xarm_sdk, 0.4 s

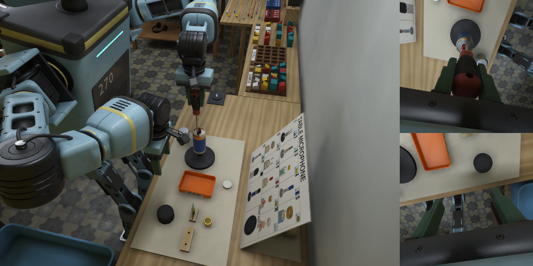R 335 -220 252, 0 -1 -100, 3 -100 1, 74. L 389 -8 328, 1 0 -100, -100 0 -1, 31. Base. Camera 582 -687 889, -18 68 -71, 97 24 -2
right.set_servo_cartesian([334.7, -219.7, 251.7, 179.4, 0.1, 1.5])
right.set_gripper_position(574)
left.set_servo_cartesian([389.4, -8.4, 328.4, -179.3, -0.1, -89.7])
left.set_gripper_position(243)
base.move(0.0, 0.0, 0.0)

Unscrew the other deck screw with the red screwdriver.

right.set_servo_cartesian([335.0, -219.5, 251.7, 179.4, 0.1, 1.5])
left.set_servo_cartesian([389.2, -6.4, 328.3, -179.2, 0.5, -140.9])
left.set_gripper_position(0)
base.move(-0.1, -0.1, 0.0)
